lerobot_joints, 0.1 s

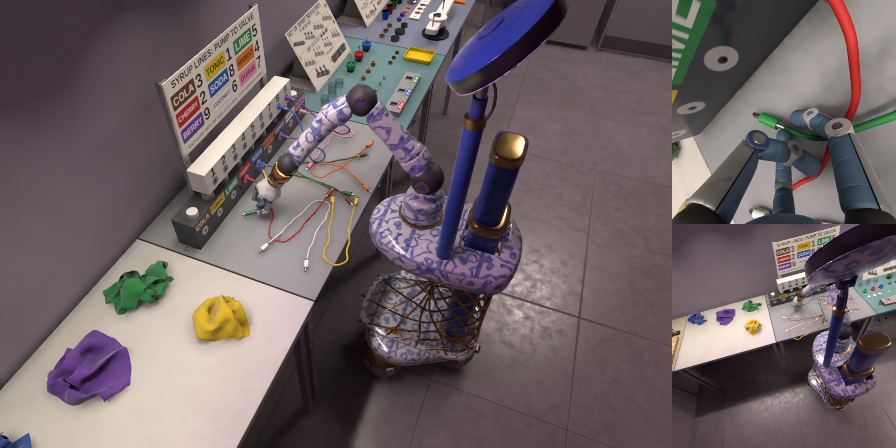R joints 3 38 26 104 -63 14 -128, 630 181 874, 51 18 -84, -79 -29 -54, 25, tips 0 28 102, 15 9 147, -15 8 146. Torso joints 497. Base. Camera -143 1226 2169, 27 -62 -74, -92 -39 -1
{"j1.pos": 3.0, "j2.pos": 38.4, "j3.pos": 26.1, "j4.pos": 104.4, "j5.pos": -63.5, "j6.pos": 14.1, "j7.pos": -127.6, "grip.pos": 18, "thumb_x.pos": 0.0, "thumb_y.pos": 28.2, "thumb_z.pos": 101.8, "index_x.pos": 15.0, "index_y.pos": 8.6, "index_z.pos": 146.7, "middle_x.pos": -14.6, "middle_y.pos": 7.6, "middle_z.pos": 146.0, "t1.pos": 497.2, "forward.pos": 0.0, "left.pos": 0.0, "turn_left.pos": 0.0}

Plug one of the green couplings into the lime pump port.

{"j1.pos": 3.8, "j2.pos": 38.9, "j3.pos": 27.1, "j4.pos": 104.1, "j5.pos": -63.4, "j6.pos": 14.0, "j7.pos": -129.0, "grip.pos": 18, "thumb_x.pos": 0.0, "thumb_y.pos": 28.1, "thumb_z.pos": 102.2, "index_x.pos": 14.7, "index_y.pos": 8.7, "index_z.pos": 146.1, "middle_x.pos": -15.2, "middle_y.pos": 8.3, "middle_z.pos": 146.2, "t1.pos": 497.1, "forward.pos": 0.0, "left.pos": 0.0, "turn_left.pos": 0.0}
